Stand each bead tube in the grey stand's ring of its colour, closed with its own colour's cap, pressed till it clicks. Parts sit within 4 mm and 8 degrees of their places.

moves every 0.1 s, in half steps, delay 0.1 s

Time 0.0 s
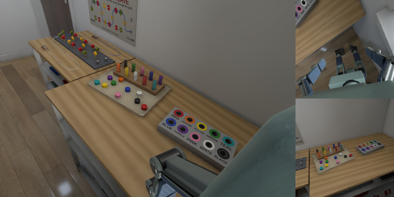C541 R513550245499600500546500411138e437453212

hold
B500501500
B500505500
B500509500
B501514500
B501518500
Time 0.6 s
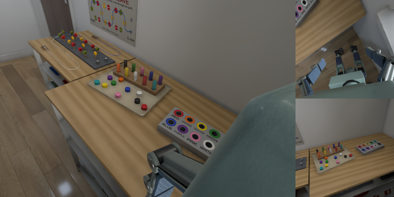C541 R512550247499600500546500411138e436453213

B501522500
B501526500
B502529499
B502532499
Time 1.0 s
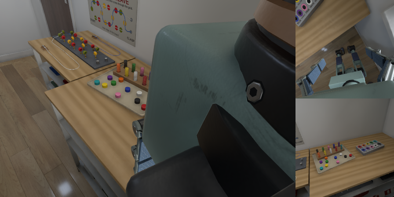C541 R509550255499600500546500411138e432453222

B501534500
B501535500
B502537500
B502537499
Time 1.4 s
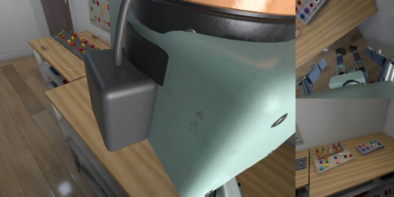C541 R502550268499600500546500411138e426453235

B502538499
B502537500
B501535500
B501534500
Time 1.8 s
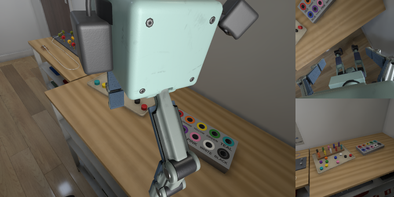C541 R496550283499600500546500411138e419453250

B501532500
B502529500
B502525499
B501521499
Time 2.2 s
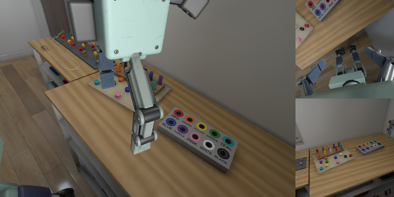C541 R490550296499600500546500411138e413453263

B500518500
B500514500
B501509500
hold
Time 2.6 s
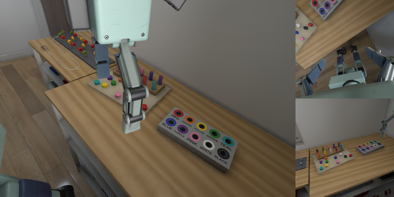C541 R487550303499600500546500411138e410453270

hold
hold
hold
hold
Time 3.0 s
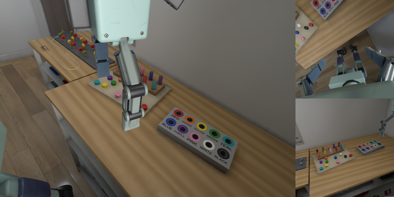C541 R487550304499600500546500411138e410453271

R496508521500498500460
R491518543502496498460
R486530568504492498460
R482536583504490498460
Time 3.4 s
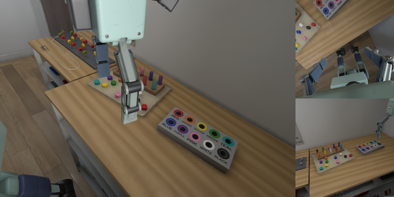C541 R485553310500600501548500412126e411453272

R481542593505488495460
R480544599507484495460
R480542599507482495460
R480544601507482493467
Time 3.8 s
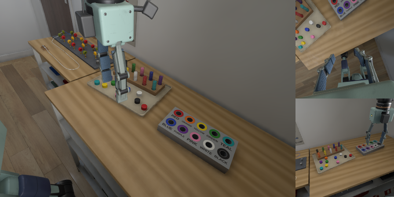C541 R481562330503600504557502418069e416454277

R480544601509482493500
R480544599509480493500
R480544597509480493500
R480546597511478493500
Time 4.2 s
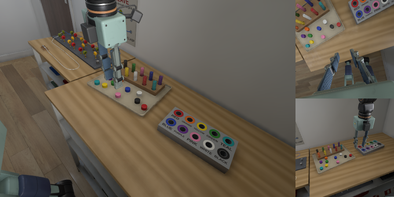C541 R476572352507599509568502427043e424455286

R480546597511478493500
R482546597511480493500
R482548597509480493500
R482550597509478493500
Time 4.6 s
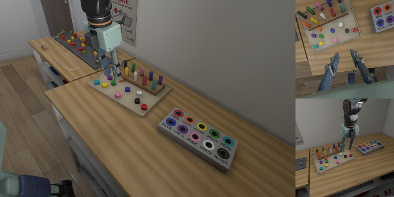C541 R472582373510598517579503438043e431459298

R482550597509480493500
R482552597509480493500
R482552597509480493500
R481554595509482493500
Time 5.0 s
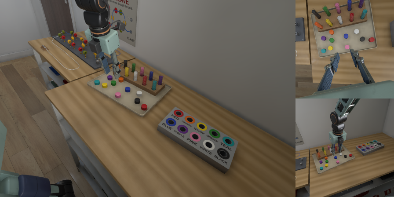C541 R468593394511596524587502451043e436466313

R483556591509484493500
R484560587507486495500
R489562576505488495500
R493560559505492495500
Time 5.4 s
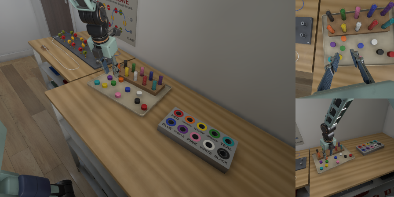C541 R463606413512595529592501461043e439477329

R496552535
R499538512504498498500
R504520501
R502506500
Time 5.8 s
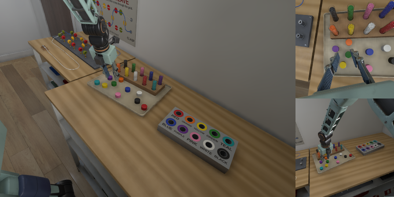C541 R462616419512594532593500464043e439486338

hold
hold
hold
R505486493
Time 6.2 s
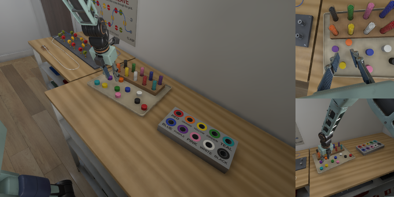C541 R462616419513594532593500464043e439486338

R510476483
R522486463
R532506450
R529520456
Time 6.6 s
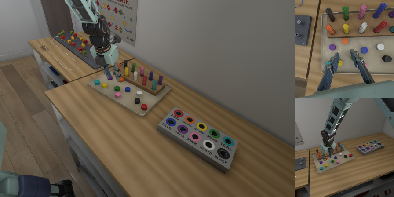C541 R466614414513594532593500464043e440483334

R517524472
R506518487
hold
R500500500
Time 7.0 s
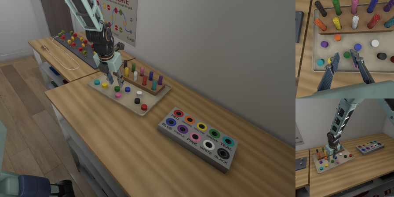C541 R469617408512594532593500464043e444483333

hold
R500498500500498500494
R500492500500496500500
R502488498500494500500
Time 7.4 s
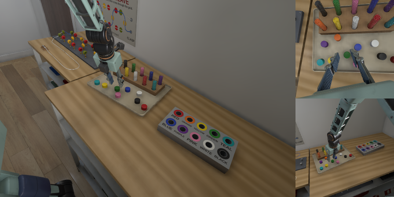C541 R469617408512594532594500465041e444483332

R502490498500492500500
R503498496498488500500
R505504493498486500500
R505508495500484500500
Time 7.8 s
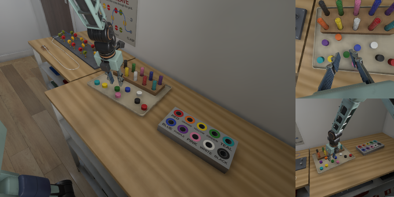C541 R469616408510594533596500472037e447482330

R502508498500486500500
R502508498500490500500
hold
hold
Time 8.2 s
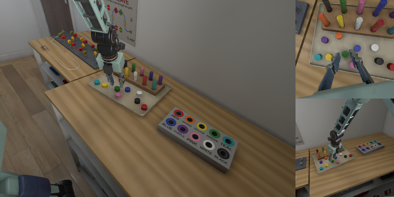C541 R470617407507594533598499481037e451484328

hold
R498510502
R498522502
R498524500
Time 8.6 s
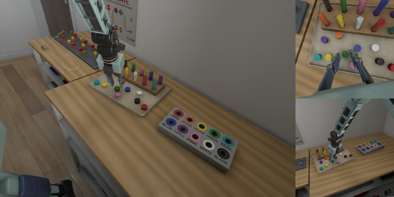C541 R470619407507594533598500481037e452484329

R500520500
R500514500
R500508500
R500504500
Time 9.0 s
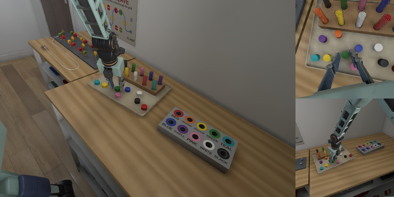C541 R470623407507594533598500481037e452487331

hold
R500500500500498500463
hold
hold
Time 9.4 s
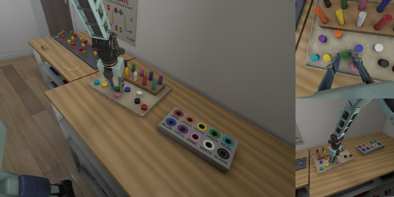C541 R470623407507594534598500482033e452487331

hold
hold
hold
R500490500
R500470500500502500500
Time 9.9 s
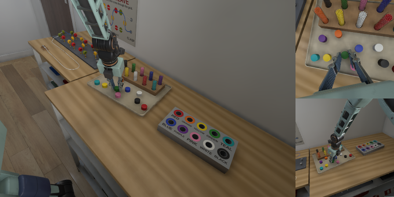C541 R470623407507594534598500482027e453487331

R505448509500504500500
R514434529500508500500
R522432552500512502500
R529436571500516502500
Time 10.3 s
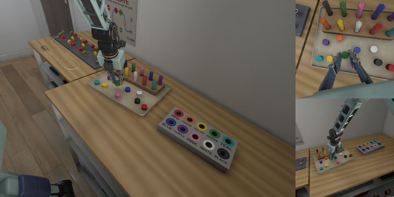C541 R471613410508594533598499478027e451483328

R536450578500518500500
R539458584500520498500
R539466590502518498500
R539476590502516498500
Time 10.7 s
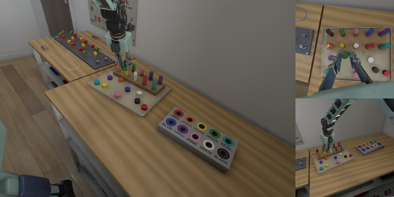C541 R478601427511594531594500466027e449487334

R536488582502514500500
R530500567502512500500
R521512542
R509520521504502498500
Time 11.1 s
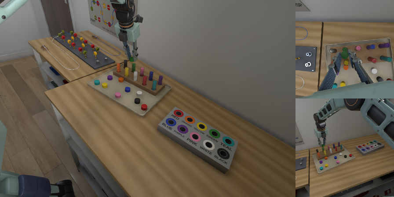C541 R486599444514595529590500456027e449502345

R503520508
hold
hold
hold
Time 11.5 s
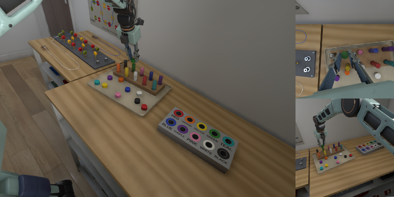C541 R487602447516594531589500455027e449506347

hold
R502504500
R504510500
R504516501
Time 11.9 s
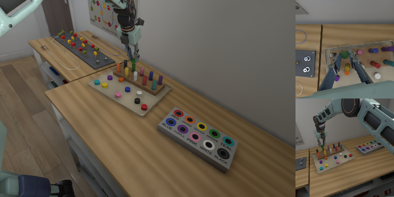C541 R487602447516594531589500455027e449506347

R502518502
R500518500
R498516498
R500518500
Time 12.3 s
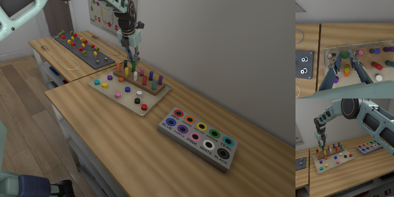C541 R488606447516594531589500455027e450508348

R500518498
R497524494
R497530494
R497532494
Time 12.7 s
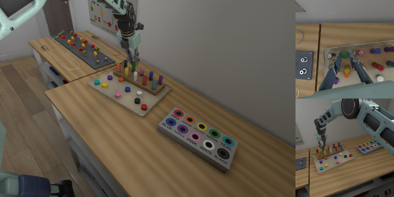C541 R488607447516593532589500455027e450508348

hold
hold
R500514498
R502496500
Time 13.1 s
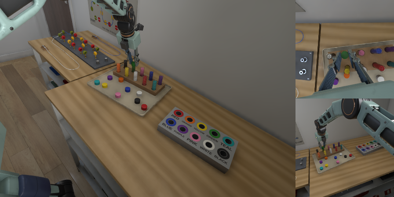C541 R488608447516593532589500455027e450508348

R502472500
R500444500
R500424498500502500500
R505422493
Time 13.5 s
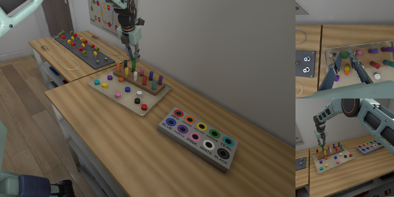C541 R488600446516594531589500455027e450506347

R519430477500504500500
R537440455500508500500
R552452435500510500500
R563464424500512500500
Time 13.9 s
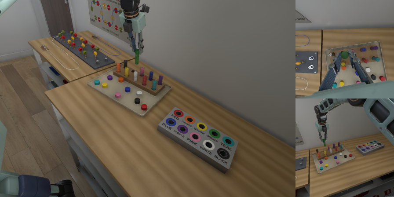C541 R493585440517594530587500451027e450497341

R567476419498514500500
R568482417498514500500
R568488415500516500500
R570492415500518500500
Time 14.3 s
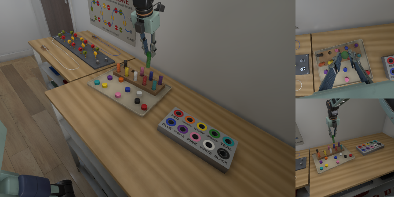C541 R508580422520594528582500442027e453487330

R570494415500518500500
R570498415498518500500
R570500415498518500500
R572502415500520500500
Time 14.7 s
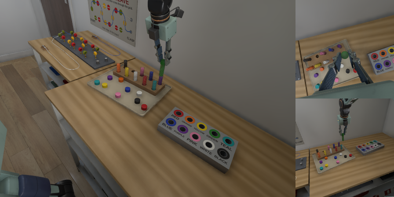C541 R524579403524594525573500432027e457481321

R570504417500520500500
R570506415500520500500
R570508415500518500500
R570508415500518498500
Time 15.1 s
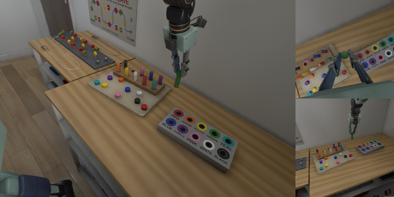C541 R539580385527594522562500422027e461480314

R570512415500518498500
R570514415500518500500
R570516415500516500500
R570520417500516500500
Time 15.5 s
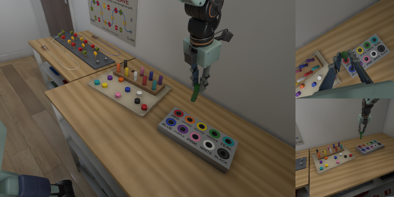C541 R555583366530594518551500414027e467481308

R569524419500514498500
R567528419500512498500
R558534428500510498500
R544538446500508500500
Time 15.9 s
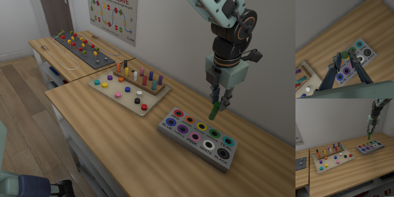C541 R569589349532593515542500409027e475485302

R526538469
R512534486500502498500
R502518498
R500504500
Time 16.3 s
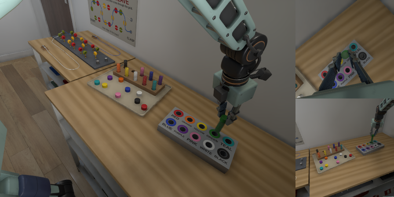C541 R574597343533593514540500408027e480491300

hold
hold
R496508502
R494514503
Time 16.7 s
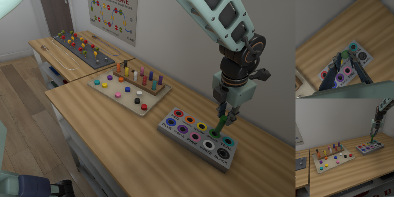C541 R575597343533593514540500408027e480491300

R496518502
R500520502
R500528500
R500534500
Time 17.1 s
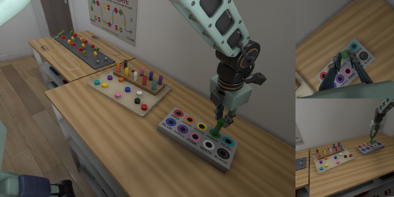C541 R574601343533593514540500408027e481492301

R500530500
R500522500
R500512500
hold
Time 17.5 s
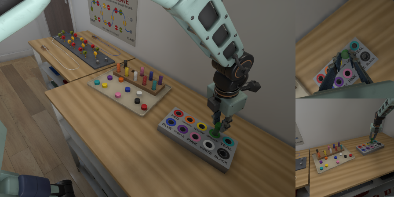C541 R574607343533593514540500408027e482495302

hold
R500502500500500502516
hold
hold
hold
